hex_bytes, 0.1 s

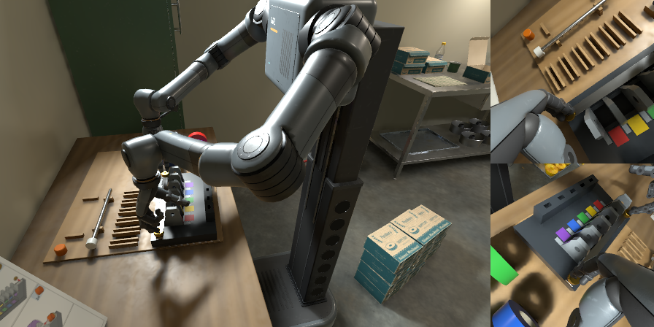R -301 569 876, -16 88 44, 27 47 -84, 96, tips 17 -10 123, 29 104 124, 6 104 124, -13 41 66. L -199 560 561, 61 78 14, 76 -62 20, 96, tips 17 10 123, 29 -104 124, 6 -104 124, -13 -40 67. Base. Camera 673, 1 56 83, 100 -2 0

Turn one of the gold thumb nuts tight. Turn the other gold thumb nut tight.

7808117FD7E16AC58100080080080080080080080080080080080080086A7F57F17D29D25D4000800800800800800800800800800800800800800800800
